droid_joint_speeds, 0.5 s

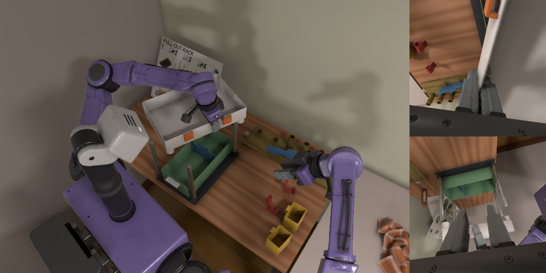R joints 94 60 109 94 -10 -111 -18, 477 -190 358, -15 69 -71, -99 -16 6, 30. L joints 128 36 76 103 82 104 -165, 474 95 332, 16 -4 -99, 28 96 0, 7. Torso joints 703. Base. Camera -28 -449 1186, 40 49 -77, 72 -69 -5

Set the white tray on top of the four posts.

[0.00, -0.01, 0.00, -0.01, 0.01, -0.01, -0.01, 0.69, 0.00, 0.00, 0.00, 0.00, 0.00, 0.00, 0.00, 1.00, 0.000, 0.000, 0.000, 0.003]
